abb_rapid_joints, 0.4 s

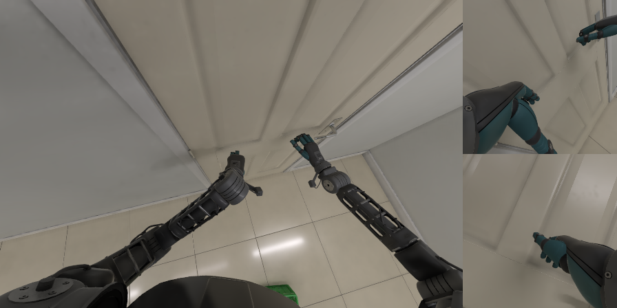R joints 9 61 -44 99 62 9 5, 541 -263 1032, 48 43 -77, 77 22 60, 0, tips 64 96 80, 23 81 105, 4 84 111, -13 79 106. L joints 4 6 -48 123 -20 -95 42, 389 -2 1084, 0 0 -100, -100 0 0, 96, tips 15 12 123, 21 -106 124, 4 -106 125, -13 -107 122. Torso joints 573. Base. Camera 216 6 1711, 36 4 -93, 11 -99 0
T_ROB_R: MoveAbsJ [9.1,60.5,-43.7,98.5,62.0,9.3,4.8], vmax, fine, tool0;
T_ROB_R: g_MoveTo 0.0;
T_ROB_R: Set_thumb [64.3,95.8,80.1];
T_ROB_R: Set_index [23.3,80.7,105.2];
T_ROB_R: Set_middle [4.5,84.4,111.0];
T_ROB_R: Set_ring [-13.5,78.5,106.2];
T_ROB_L: MoveAbsJ [4.2,5.8,-47.6,122.8,-20.2,-95.3,42.5], vmax, fine, tool0;
T_ROB_L: g_MoveTo 96.0;
T_ROB_L: Set_thumb [15.0,12.0,123.1];
T_ROB_L: Set_index [21.1,-105.6,124.2];
T_ROB_L: Set_middle [4.0,-106.2,125.3];
T_ROB_L: Set_ring [-12.6,-106.9,121.5];
Set_torso [572.7];
Set_base [0.0,0.0,0.0];

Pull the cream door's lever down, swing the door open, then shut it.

T_ROB_R: MoveAbsJ [20.0,67.8,-60.1,89.2,69.1,26.7,1.3], vmax, fine, tool0;
T_ROB_R: Set_thumb [63.5,96.5,79.6];
T_ROB_R: Set_index [23.4,80.6,105.4];
T_ROB_R: Set_middle [4.4,84.8,111.7];
T_ROB_R: Set_ring [-13.5,78.4,106.1];
Set_base [0.1,-0.2,0.0];
